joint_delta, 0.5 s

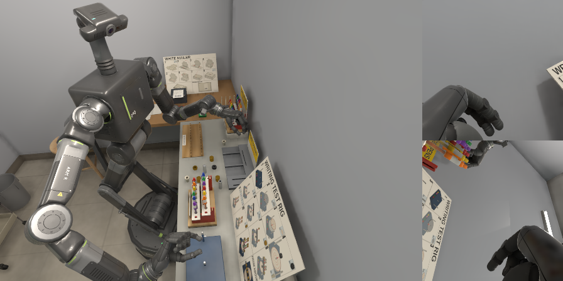R joints 39 72 -84 68 -136 -84 139, 458 -430 234, 97 21 16, -26 87 42, 9, tips 15 30 124, 16 64 125, 6 44 74, -10 41 66, -21 39 60. L joints 8 13 -11 121 14 -51 21, 506 129 241, 53 -35 -77, -83 -2 -56, 12, tips 15 -33 124, 24 -61 125, 6 -61 126, -10 -40 66, -21 -39 60. Torso joints 385. Base. Camera 599 -689 928, -21 71 -67, 97 25 -4

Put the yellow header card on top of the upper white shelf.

R500500500500500500500501t500500500i499500500m500500500r500500500l500500500 L541503540420429429640500t500500501i500500500m500500500r500500500l500500500 B500500500
